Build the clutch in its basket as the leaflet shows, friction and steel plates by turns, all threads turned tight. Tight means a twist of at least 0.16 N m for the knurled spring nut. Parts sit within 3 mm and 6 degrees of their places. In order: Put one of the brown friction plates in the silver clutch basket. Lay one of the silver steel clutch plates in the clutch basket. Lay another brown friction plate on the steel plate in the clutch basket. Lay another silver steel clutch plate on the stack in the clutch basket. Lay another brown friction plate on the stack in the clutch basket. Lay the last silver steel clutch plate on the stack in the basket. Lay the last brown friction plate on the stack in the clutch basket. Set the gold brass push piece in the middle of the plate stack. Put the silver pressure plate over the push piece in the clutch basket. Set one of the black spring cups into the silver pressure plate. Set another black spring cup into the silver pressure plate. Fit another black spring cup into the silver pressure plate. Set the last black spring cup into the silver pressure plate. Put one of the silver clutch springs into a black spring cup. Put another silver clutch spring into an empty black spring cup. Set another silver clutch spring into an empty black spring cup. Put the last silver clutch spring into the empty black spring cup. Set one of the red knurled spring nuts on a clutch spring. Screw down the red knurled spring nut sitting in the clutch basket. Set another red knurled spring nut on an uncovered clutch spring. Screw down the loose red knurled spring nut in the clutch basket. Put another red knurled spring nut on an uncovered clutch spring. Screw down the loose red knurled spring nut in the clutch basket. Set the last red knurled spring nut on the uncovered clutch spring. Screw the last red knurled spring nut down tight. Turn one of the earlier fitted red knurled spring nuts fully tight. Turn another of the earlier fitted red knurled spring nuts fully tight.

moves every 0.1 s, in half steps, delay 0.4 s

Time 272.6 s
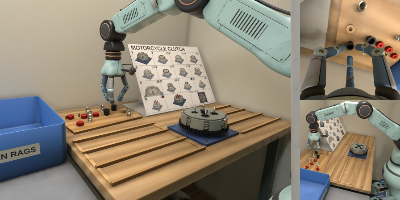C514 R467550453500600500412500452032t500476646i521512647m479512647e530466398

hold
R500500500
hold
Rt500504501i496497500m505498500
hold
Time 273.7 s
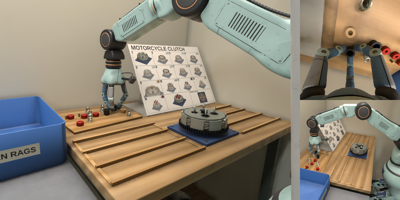C514 R467555453500600500412500453021t500481647i516509647m484509647e529467399

Rt500505497i494496496m506496496
hold
hold
R503484492498498501500
R510468481498496501500
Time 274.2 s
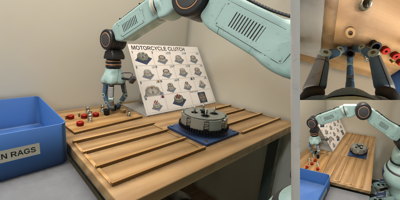C514 R467555453500600500412500453016t500484647i514508647m486508647e529467399

R525456465500490500500
R541450452500482500500
R561450445500476500500
R579452445499472498500
R590458449499470498500
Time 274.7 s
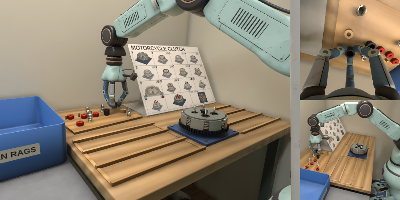C514 R469550449500600500414500449016t500484647i514508647m486508646e532460396

R596464452499468498500
R601472455499466498500
R604478458499466498500
R605482463499466498500
R606484464499466498500
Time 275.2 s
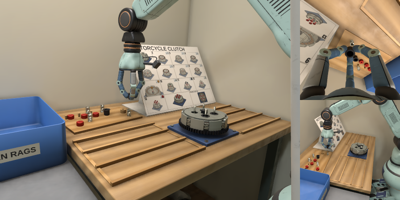C514 R490538435499600500430500429016t500484647i514508647m486508646e550439384

R607488469500466500500
R610492469499466498500
R610496472499468498500
R606498473500470497500
R584500481500472497500
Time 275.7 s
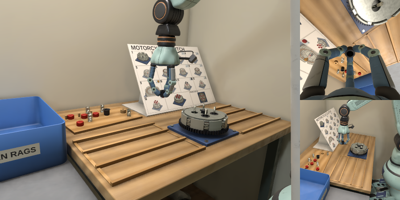C514 R519534424499600500456500410016t500484647i514508647m486508646e569427369

R559504486499476498500
R534506494499482498500
R519506497502488499500
R510502499
hold
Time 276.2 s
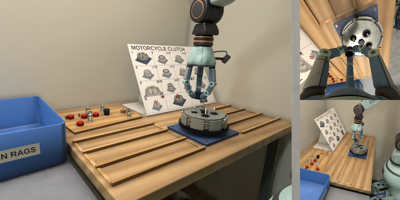C514 R543534418499600500482499402016t500484647i514508647m486508646e580422357

R500500500499500498500
hold
hold
R500502500
R500504500500502500500
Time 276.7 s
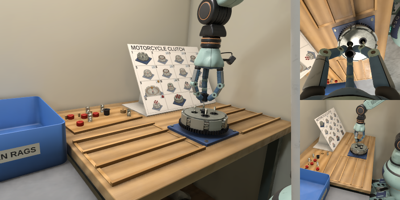C514 R546534417500600500487500401016t500484647i514508647m486508646e580422356

R500506500
R500508500
R500510500
R500512500
R500518500
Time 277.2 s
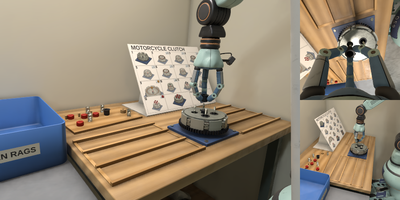C514 R546535417500600500486500401016t500484647i514508647m486508646e580422356

R500524500
R500524500
R500518500
R500514500
R500510500
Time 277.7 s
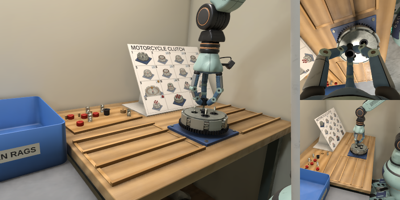C514 R546539417500600500486500401016t500484646i514508646m486508646e579422358

R500506500
hold
hold
Rt500503499i496497498m504498498
Rt500501499i499499499m501499499
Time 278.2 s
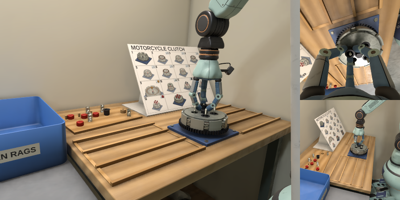C514 R546543417500600500486500401016t500484646i514508646m486508646e577423361

Rt500499500i501501500m499500500
Rt500497500i503502500m497501500
Rt500495500i504502500m496502500
Rt500491500i507504500m493504500
Rt500494500i505503500
Rm497502500
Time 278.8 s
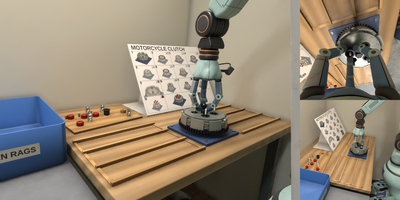C514 R546543417500600500486500401018t500483646i515509647m485508646e577423361

Rm499501500
hold
hold
R493482501
R481464503501502502500
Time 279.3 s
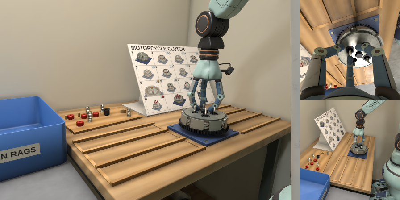C514 R546543417500600500486500401034t500475646i522513647m479512646e577423361

R453464506501508502500
R421474512500514500500
R395486516499518498500
R381496518498520501500
R377504519498522501500
R376510522500524500500
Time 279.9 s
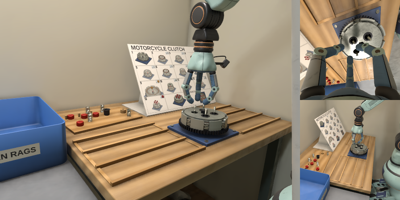C514 R536536419500600501481500402034t500475646i522513647m479512646e577423361

R376514525501524502500
R379518525500524503500
R380520526500524503500
R380522529501524502500
R381526533501522502500
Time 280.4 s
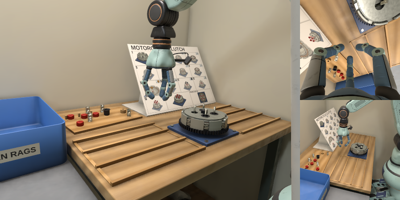C514 R503537424501600500461500408034t500475646i522513647m479512647e559431376

R387528537500522503500
R412524536500520503500
R442518531501518502500
R470510523501514502500
R486506517501508502500
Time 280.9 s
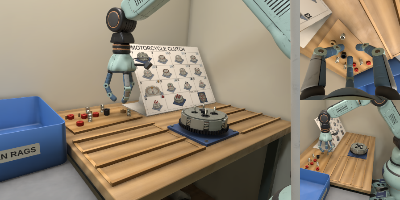C514 R471543432500600500442500419034t500475646i522513647m479512647e537449387

hold
hold
R500500500
hold
R500504500
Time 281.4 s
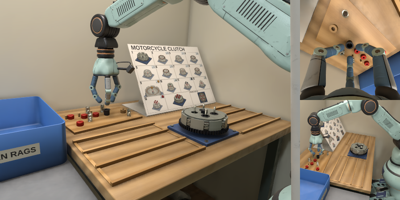C514 R463545438500600500434500425034t500475646i522513647m479512647e530458391

R500514500
R498528501
R498540501
R498544501
R500532500
R500520500
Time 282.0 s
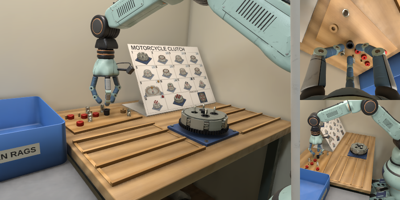C514 R462547438500600500434500425034t500475646i522513647m479512647e530459391

hold
R500502500
hold
hold
Rt500505500i496497500m504498500
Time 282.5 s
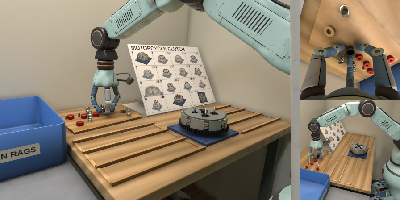C514 R462556438500600500434500425034t500475646i522513647m479512647e528461392

hold
Rt500505500i496497500m504498500
Rt500505500i496498500m504497500
Rt500505500i496498500m504497500
Rt500505500i495498500m504497500
Rt500499500i499500500m505498500
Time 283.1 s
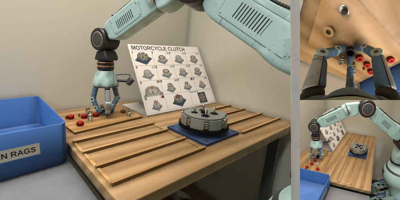C514 R462556438500600500434500425025t500480646i518510647m482511647e528461392

Rt500501500i499499500m501500500
Rt500504498i495496497m505498497
Rm503498498
Rt500505498
hold
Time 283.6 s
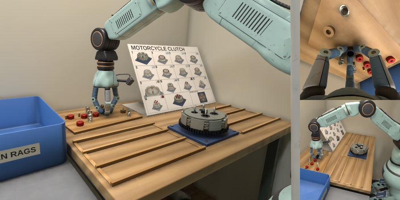C514 R462556438500600500434500425019t500482647i516509647m486508647e528461392

Rm504498498
Rm504497498
hold
R504490499
R512476495
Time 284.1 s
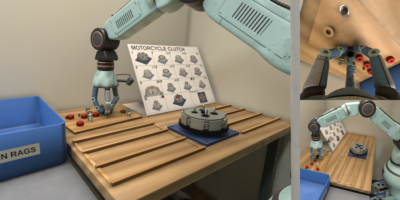C514 R462556438500600500434500425017t500484646i515509647m486508646e528461392

R529464488498500501500
R556462479
R579462472
R595464466500498500500
R605466463i495497498
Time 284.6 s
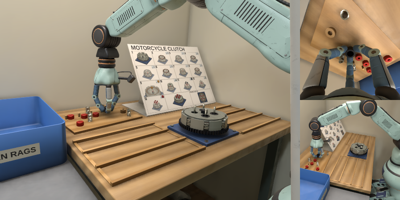C514 R465551437499600500434500425017t500484647i515509647m486508646e531457391

R608468460499496498500t500505498i494497497
R607472461m505496497
R607474461500498497500
R607476461500498497500
R608478460499496498500
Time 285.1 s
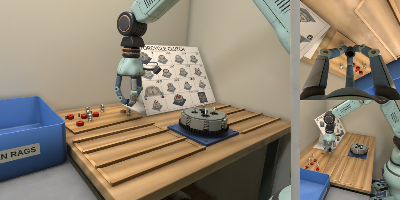C514 R490542428498600500435499424017t500484646i515509647m486508646e550437381

R607480461
R609482462499498498500
R595486466
R572490473499498496500
R544496484
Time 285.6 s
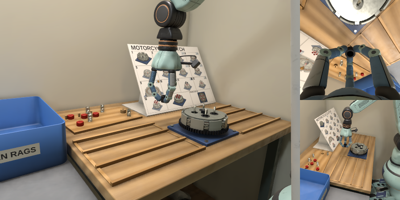C514 R519536417498600500437499422016t500484646i515509646m486507646e571425366

R526502491499498498500t500504498i496496498m504498498
R516502497
hold
R500500500m503498499
hold
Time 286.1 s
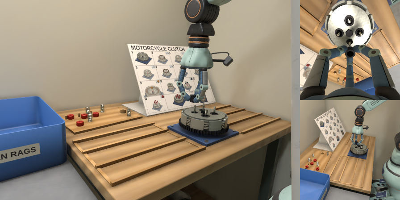C514 R537535410499600500438499421016t500484646i515509646m486507646e581422356

hold
R500502503
R500504506502498499500
R501506504
R500506500i496497499m504497498
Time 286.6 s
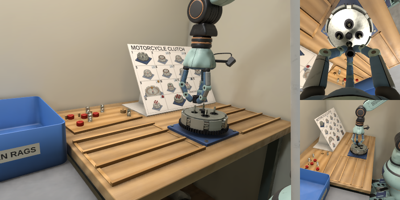C514 R537535410499600500438499421017t500484646i515508646m486508647e581422355

R500510500
R500514500
R500518500i495497498
R500522500
R500522500
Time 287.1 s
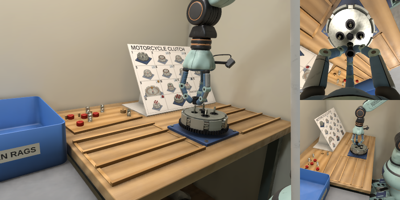C514 R537536411500600500439500421017t500484646i515509647m486508646e580422356

R500520500
R500514500
R500508500
R500504500
hold
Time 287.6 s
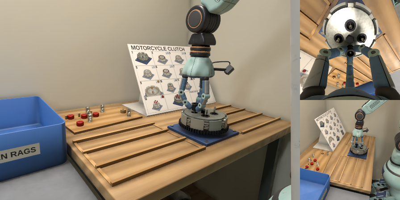C514 R537542411500600500439500421017t500484646i515509647m486508646e578423360

hold
Rt500502499i498498499m502498499
Rt500501500i500500501m501500500
Rt500498500i502501500m498501500
Rt500496500i504502500m496502500
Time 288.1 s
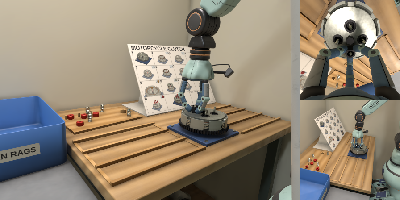C514 R537543411500600500439500421017t500484646i515509647m486508646e577423360

Rt500492500i508505500m493504500
Rt500493500i508505500m494504500
Ri507504499
Ri505502499
hold
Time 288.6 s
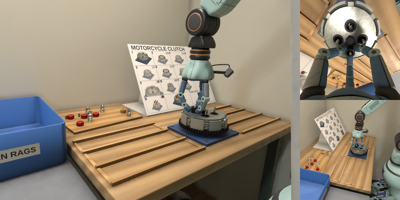C514 R537543411500600500439500421025t500479647i518510647m482510647e577423360

Ri502500500
hold
Ri500499501
Ri499499501
R494494502500502500500t500504500i497498500m504498500
R484486509i496497500
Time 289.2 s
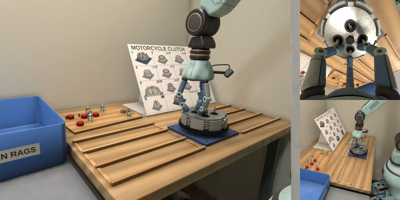C514 R537543411500600500439500421036t500475647i524514646m478512647e577423360

R462484520497510500500i496497500
R437492531497524500500i496498500
R415500539500534500500t500503499i496498499m504498499
R400504546500540500500t500501500i498499500m499500500
R393506550500544500500m499500500
R388510551501548502500
R390514550501548502500t500499500
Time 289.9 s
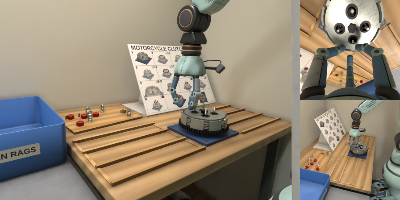C514 R527540416500600499430500429027t500479647i520511647m482510647e571426367

R391516551501548502500
R406516544501546502500
R431514533501542502500
R457510521501532502500
R476508512501522502500
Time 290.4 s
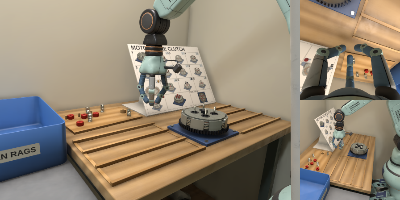C514 R498543429501600499407500464025t500479646i518510647m482510647e551438382

R487508506501512502500
hold
hold
hold
hold
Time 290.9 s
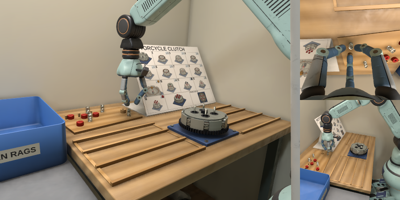C514 R484546436500600500400500494026t500479646i518510647m482510647e543445387

R500508500
R500518500
R500526500
R500528500
R500520500
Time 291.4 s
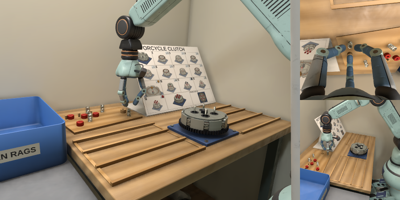C514 R483546436500600500400500495026t500479646i518510647m482510647e543445388

R500512500
hold
hold
hold
Rt500505500i496498500m504498500
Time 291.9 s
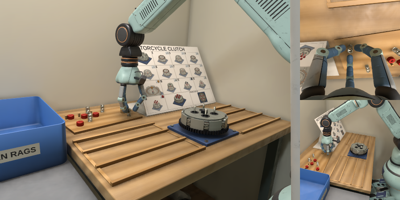C514 R483552436500600500400500495026t500479646i518510647m482510647e541447389

hold
Ri495497500m504498500
Rt500505500i495497500m505498500
Ri495497500m504498500
Rt500505500i495497500m504497500
Rt500501500i498499499m502499499
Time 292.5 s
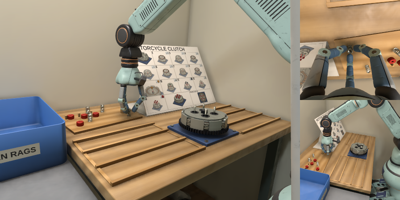C514 R483552436500600500400500495019t500483646i515509647m485509647e541447389

Rt500504498i494496496m506496497
Rt500504497m506497496
hold
Ri495497497
Ri495498497
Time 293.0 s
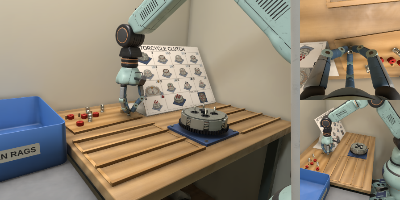C514 R483552436500600500400500495012t500486647i512507648m487507647e541447389

hold
R506492498
R515480495
R532470488
R551466480500502500500
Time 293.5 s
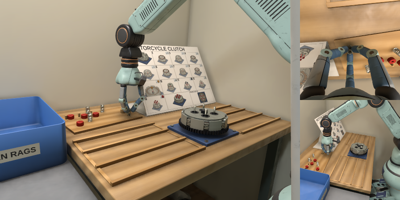C514 R483552436500600500400500495011t500487646i512506646m488507646e541447389

R572464470500504500500
R586462465500506500500
R595462463499506498500
R597464462499506498500
R594466462499506498500
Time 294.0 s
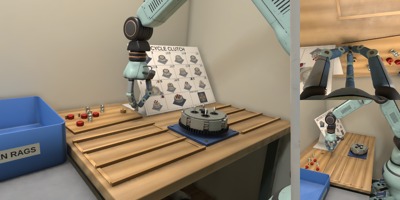C514 R494545432500600500400500496011t500487646i512507646m488507646e551438383

R595466460499506498500
R598468461499506498500
R601470461499508498500
R599474462499508498500
R598478461499506498500
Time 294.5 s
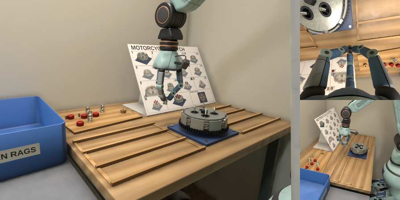C514 R520536421499600500400499502011t500487646i512507646m488507646e570426368

R586486465500506497500
R566496475500506497500
R541504486499504498500
R520510493499502498500
R509508498
